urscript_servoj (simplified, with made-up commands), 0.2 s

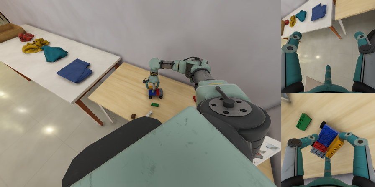R joints 58 51 -82 68 112 -89 73, 473 -404 81, -17 9 -98, 84 -50 -19, 64, tips 0 -37 147, 37 19 147, -36 19 147. L joints -30 68 74 122 -109 105 -142, 347 465 496, 66 -35 -66, -56 -82 -12, 142, tips 0 82 147, 71 -41 147, -71 -41 147. Torso joints 471. Base. Head -32 55. Camera 85 -37 756, 49 -30 -82, -53 -85 0
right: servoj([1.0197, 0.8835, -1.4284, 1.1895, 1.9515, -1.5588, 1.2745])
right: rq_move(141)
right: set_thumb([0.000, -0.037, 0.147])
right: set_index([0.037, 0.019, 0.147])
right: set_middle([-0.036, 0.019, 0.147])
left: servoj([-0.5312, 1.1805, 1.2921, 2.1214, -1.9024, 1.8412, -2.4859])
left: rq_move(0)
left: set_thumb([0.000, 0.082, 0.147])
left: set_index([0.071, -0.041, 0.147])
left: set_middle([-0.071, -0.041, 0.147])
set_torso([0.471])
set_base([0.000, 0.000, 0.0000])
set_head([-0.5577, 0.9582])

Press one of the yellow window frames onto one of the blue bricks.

right: servoj([1.0051, 0.8675, -1.4259, 1.1587, 1.9439, -1.5451, 1.2531])
right: rq_move(167)
right: set_thumb([0.000, -0.038, 0.147])
right: set_index([-0.003, 0.014, 0.133])
right: set_middle([0.004, 0.013, 0.133])
left: servoj([-0.5304, 1.1828, 1.2893, 2.1216, -1.9024, 1.8388, -2.4830])
